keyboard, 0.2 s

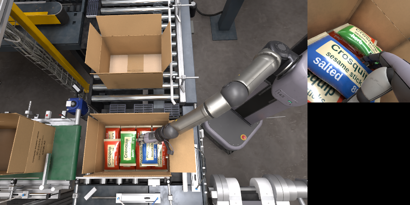R -55 980 100, -3 99 -14, -100 -3 1, 81, tips 13 -14 101, 18 93 102, 3 93 103, -11 94 100. Camera 1095, -3 95 31, 100 4 0

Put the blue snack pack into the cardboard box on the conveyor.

> x7 thumb 0 7 2 index 0 -8 2 middle 0 -8 1 ring 0 -7 1
